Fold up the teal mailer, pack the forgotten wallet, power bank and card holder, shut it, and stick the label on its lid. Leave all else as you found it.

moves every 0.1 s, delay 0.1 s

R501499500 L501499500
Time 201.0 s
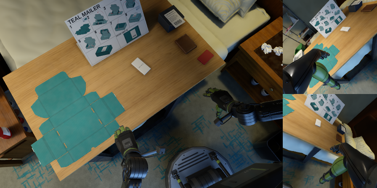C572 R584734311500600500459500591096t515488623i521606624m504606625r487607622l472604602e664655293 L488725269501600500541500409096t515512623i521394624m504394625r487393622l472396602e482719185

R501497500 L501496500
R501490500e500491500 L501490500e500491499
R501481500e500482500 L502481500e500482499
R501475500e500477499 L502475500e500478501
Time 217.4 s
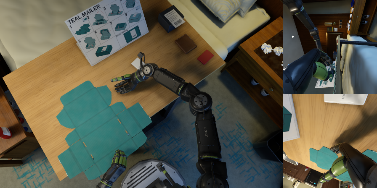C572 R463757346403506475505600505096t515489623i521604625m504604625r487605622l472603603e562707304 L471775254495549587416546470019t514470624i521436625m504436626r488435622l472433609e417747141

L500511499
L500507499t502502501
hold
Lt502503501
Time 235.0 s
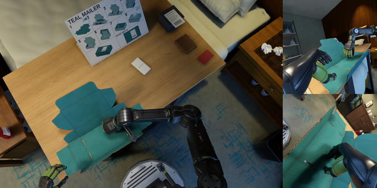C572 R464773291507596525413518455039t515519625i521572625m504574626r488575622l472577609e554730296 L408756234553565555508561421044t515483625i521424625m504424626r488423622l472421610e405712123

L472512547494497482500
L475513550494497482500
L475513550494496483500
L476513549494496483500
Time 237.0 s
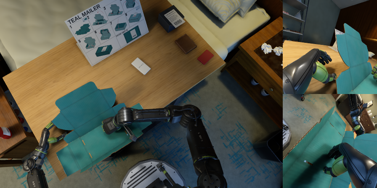C572 R464773291507597525413518454039t515519625i521572625m504574626r488575622l472577609e554730296 L397770287575544550536537414044t515483625i521424625m504424626r488423622l472421610e409735186

Ri504531499
hold
L501500492
L502500479
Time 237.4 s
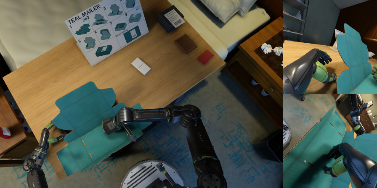C572 R464773291507597525413518454039t515519625i521572624m504574626r488575622l472577609e554730296 L397770287575544550536537414044t515483625i521424625m504424626r488423622l472421610e409735186

L506498470
L513493471499499499500
L520490479497498498500
L525488490495497496500t501500500
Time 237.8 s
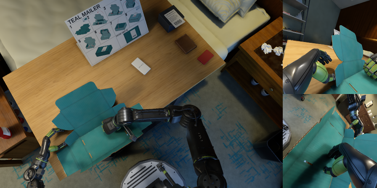C572 R464773291507597525413518454039t515519625i521572624m504574626r488575622l472577609e554730296 L401769276574544551538535414044t514483625i521424625m504424626r488423622l472421610e405736170

L525489500491495493500
L520492508488494491500
L515496511488493491500t502496499i500501500m500502499r500502500l500502500
Ri504532499 L515498509490493492500t502491499i501502500m500503499
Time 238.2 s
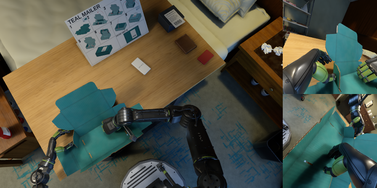C572 R464773291507597525413518455039t515519625i521572624m504574626r488575622l472577609e554730296 L410765276574544550547518414043t514483624i520426625m504424626r488423622l472421610e402731161

L517499506491495494500t502486498i501504500m500504499r500506500l500505500
L517500503493497495500t502486498i501505500m500504500
L512502500496498497500t501489498i500506499m500504500r500505500l500505500
L514505498498500498500t500493499i500507499m500504500
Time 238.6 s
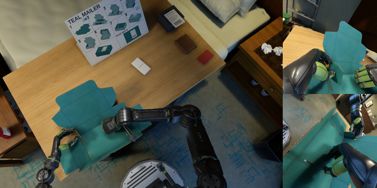C572 R464773291507597525413518455040t515519625i521573624m504574626r488575622l472577609e554730296 L415765278574544552556504417025t516468622i521427625m504428625r488429622l472426610e398724162

L512505499498501499500t500498500m500504500r500504500l500504500
L507503499t500497500i500504500m500504500
L506502499499500500500t500499500m500503500r500506500l500506500e498494502
L506503499t500496499i500504500m500503500
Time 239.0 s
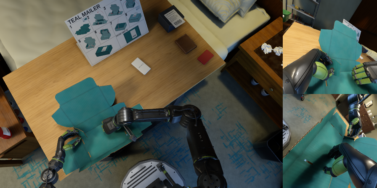C572 R464773291507597525413518455040t515519625i521573625m504574626r488575622l472577609e554730296 L419767277574544551556501417014t516463622i521436624m504434624r488433622l472430610e398723162

Ri505530499 L505501501t500498500i500502500r500505500l500505500
L505501502499500499500t500496499i500503500m500502500
L504500504t500499500r500503500l500503500
L502501504t500496499i500503499m500502500
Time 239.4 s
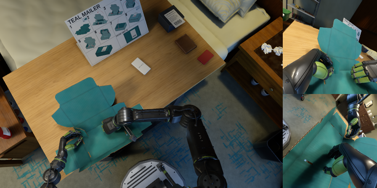C572 R464773291507597525413518455040t515519625i521573624m504574626r488575622l472577609e554730296 L421767277574544550556500417007t516460621i521439624m504438624r488438622l472436610e398721162

L501501504t500499501i500501500r500502500l500502500
L501500504t500497499i500502499m500502500r500502500l501502500e499497505
Lt500497499i500502500e499497504
Ri505529500 L501500502t500496499i500503500m500502501r500501500l500502500
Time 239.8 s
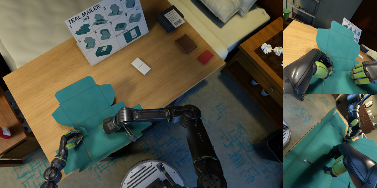C572 R464773291507597525413518455040t515519625i521573624m504574626r488575622l472577609e554730296 L422767278574544551556500417002t516457621i521441623m504440623r488442621l472439610e398721164

hold
Lt500501501i500501500m500500501r500501500l500502500
Ri505529499 Lt500498500i500503500m500501500r500502500l500502500
Lt500497499i500503499m500502500l500502500
